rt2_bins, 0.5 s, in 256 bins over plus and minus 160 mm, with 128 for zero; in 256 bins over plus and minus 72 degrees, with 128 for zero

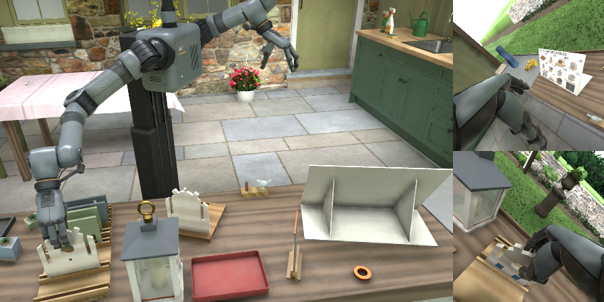R 133 -816 982, 0 0 -100, 62 -78 0, 34, tips 16 21 124, 26 72 125, 6 72 125, -13 40 67. L 537 -61 1298, 0 0 -100, -100 0 0, 96, tips 17 13 122, 29 -106 123, 6 -107 125, -18 -107 121. Base. Camera 861 -1327 1640, -35 81 -47, 92 38 -3

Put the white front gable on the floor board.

0 128 128 128 128 128 128 215 128 136 128 127 120 128 128 119 128 128 128 128 128 128 128 128 128 128 0 128 128 128 128 128 128 128 128 128 128 128 128 128 128 128
